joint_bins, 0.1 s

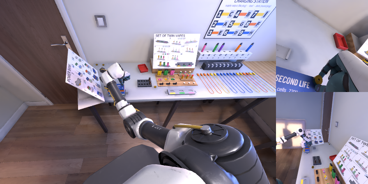R joints 39 -6 73 -32 -84 43, 614 -256 102, 0 -1 -100, 71 -70 0, 6, tips 12 32 125, 16 61 125, 7 45 69, -10 41 62, -21 40 57. Torso joints 348. Base. Head -32 47. Camera 76 -46 646, 55 -36 -75, -53 -85 2

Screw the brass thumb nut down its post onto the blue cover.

128 128 128 128 128 128 35 127 128 128 128 128 128 128 128 128 128 128 128 128 128 128 128 128 128 128 128 128
